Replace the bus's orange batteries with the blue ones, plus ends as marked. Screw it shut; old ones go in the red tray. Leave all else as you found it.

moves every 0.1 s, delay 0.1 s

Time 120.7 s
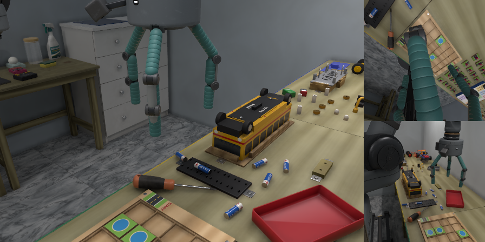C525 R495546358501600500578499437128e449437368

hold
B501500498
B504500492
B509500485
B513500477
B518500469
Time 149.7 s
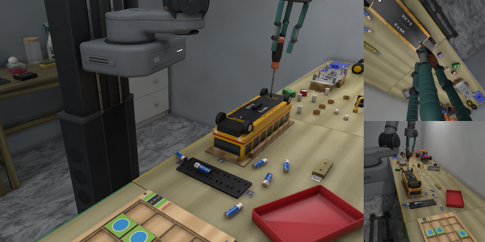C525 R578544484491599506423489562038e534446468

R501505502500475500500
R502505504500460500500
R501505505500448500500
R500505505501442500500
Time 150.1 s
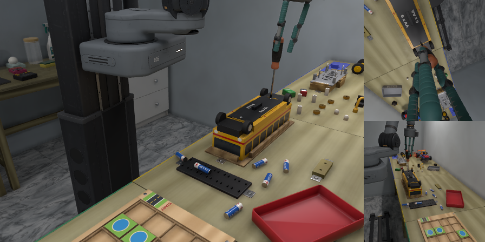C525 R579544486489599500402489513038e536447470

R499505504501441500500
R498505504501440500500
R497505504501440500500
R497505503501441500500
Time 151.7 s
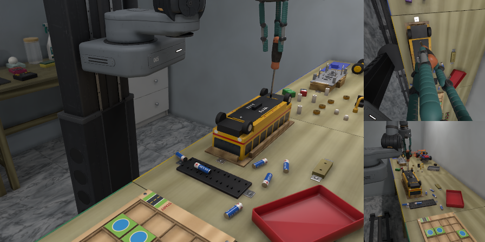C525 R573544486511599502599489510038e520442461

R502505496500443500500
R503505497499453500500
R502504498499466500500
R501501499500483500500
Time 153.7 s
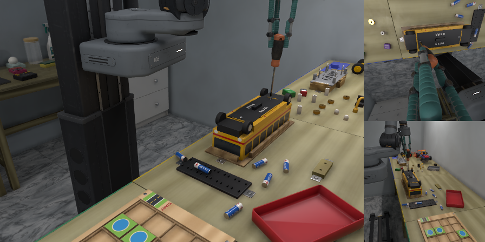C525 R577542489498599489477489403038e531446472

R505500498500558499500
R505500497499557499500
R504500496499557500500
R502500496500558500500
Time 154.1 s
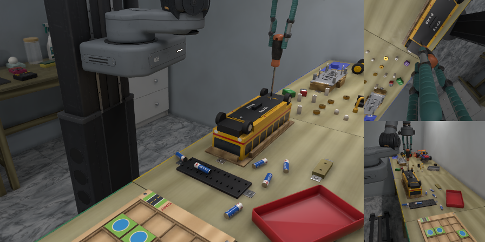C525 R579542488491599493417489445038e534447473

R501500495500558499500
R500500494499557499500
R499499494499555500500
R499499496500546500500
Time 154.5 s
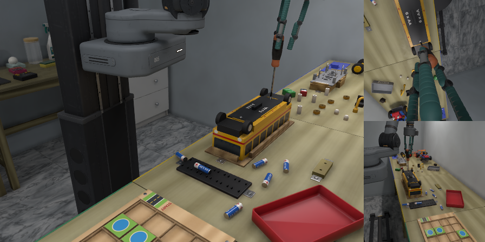C525 R579542485490599504407489536038e535446469

R498500497500534500500
R499500499499518500500
hold
hold
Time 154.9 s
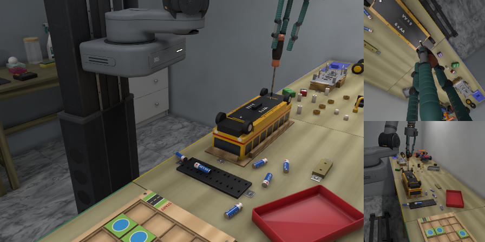C525 R578542484491599507423489563038e533445467

hold
hold
hold
hold
hold
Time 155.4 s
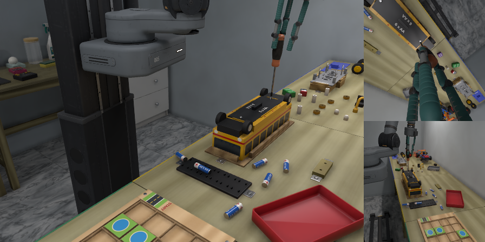C525 R578542485491599506423489563038e533445468

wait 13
R499502500500500501500
R499504500
R499506500
R500507500501498500500
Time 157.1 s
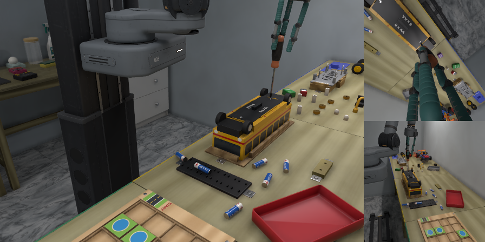C525 R578544484490599506423489563038e534446468

R500505501501488501500
R501505502500475501500
R501505505500460501500
R500505505500448500500
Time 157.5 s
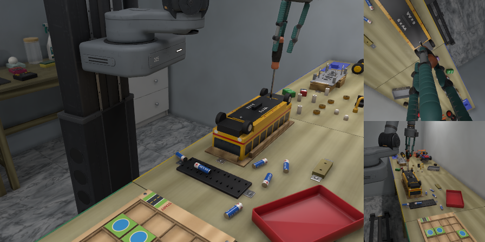C525 R579544485489599504410488542038e535446469

R499505506500442500500
R498505505501441501500
R498505504500440501500
R497505504500440501500
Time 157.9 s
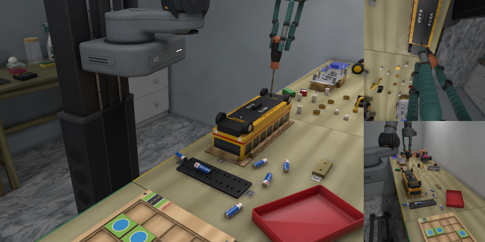C525 R578544488491599492414488451038e536447474

R496505503500441501500
R495505501501441501500
R495505500501441501500
R495505499500440501500
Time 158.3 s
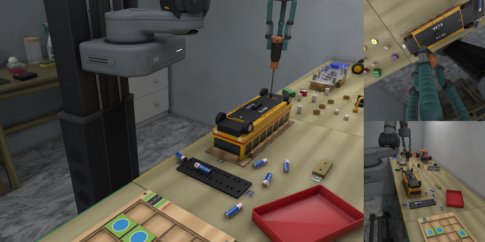C525 R576544489500599488482488402038e530445474

R496505498500440501500
R496505497500441501500
R497505496500441501500
R498505495500441501500
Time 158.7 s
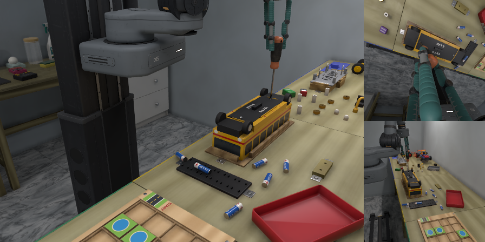C525 R574544488510599492563487423038e523443468

R499505495500441501500
R499505495500441501500
R500505494500441501500
R501505494500441501500
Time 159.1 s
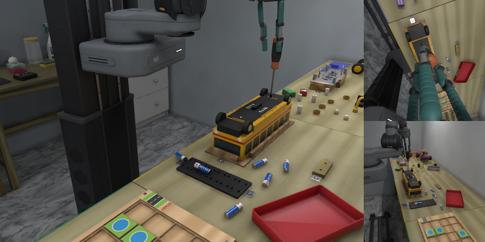C525 R573544486513599500598487488038e520442463

R502505495500441501500
R503505496500443500500
R503505497500453500500
R502504499500466500500
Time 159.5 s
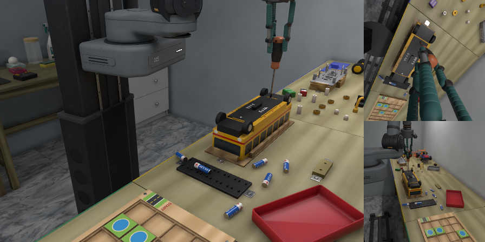C525 R574544484508599510570487570038e521443456

R501501500499483500500
R500497501499498500500
R499495501500513500500
R498494502500526500500
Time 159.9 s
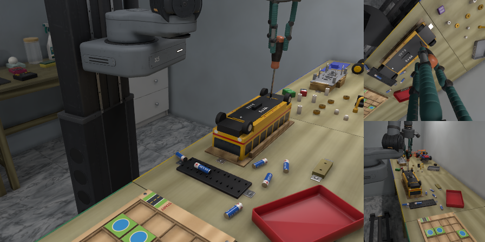C525 R574543484507599510562488577038e522444456

R497497503500540500500
R498499504500551500500
R498500505500557500500
R499500506499558500500
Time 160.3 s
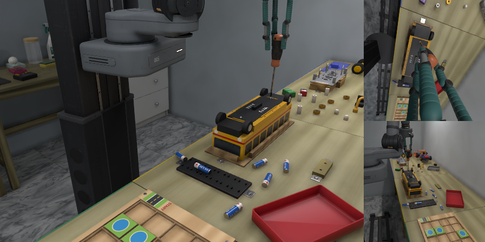C525 R573542485512599503598487515038e518442459

R500500506499559500500
R502500506500558500500
R503500505500558499500
R504500504499559499500
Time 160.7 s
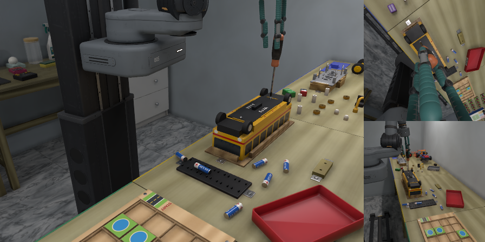C525 R574542488511599494582488443038e520442465

R505500503499558500500
R505500503500558500500e516507510
R505500501500558499500
R505500499500558499500
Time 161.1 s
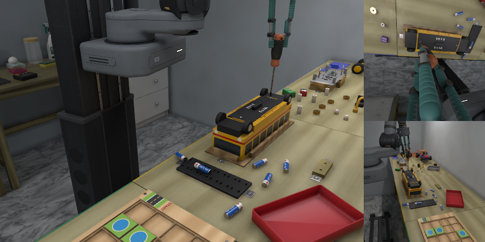C525 R576542489501599488499488401038e529445473

R505500499500558499500
R505500499499557499500
R505500497499557499500
R504500495499558499500
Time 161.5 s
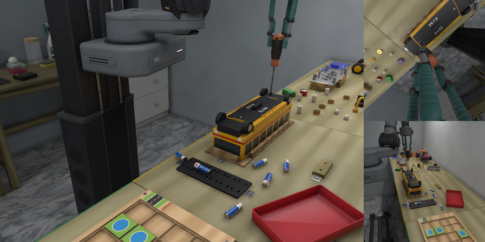C525 R578542488491599491424488436038e534447474

R502500495500558499500
R501500495500558500500
R500499494499558500500
R499499494499556500500
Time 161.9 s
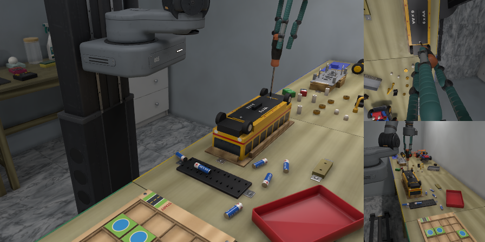C525 R579542486488599501402488517038e536447470

R499500496499546500500
R498500497500533500500
R499500499500517500500
R500500500500506500500
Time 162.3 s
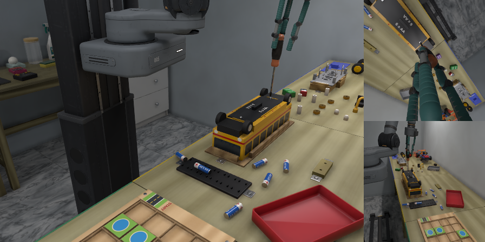C525 R578542484490599507423488562038e533445468

hold
hold
hold
hold
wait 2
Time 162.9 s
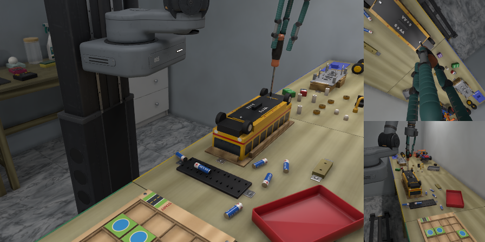C525 R578542484490599507423488563038e534445468

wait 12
R500502499
R500504499
R500506499
R500506500500498500500
R500505501500488500500
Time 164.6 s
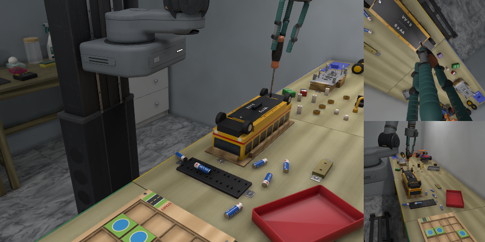C525 R578544484490599507423488563038e534446468

R500504502500475500500
R501505504500459500500
R501505505500447501500
R500505505500442500500
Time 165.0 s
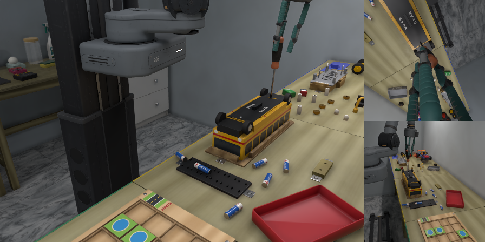C525 R579544485489599503406488533038e536447470

R498505505500441500500
R497505504500441500500
R497505503500441501500
R497505502500441501500
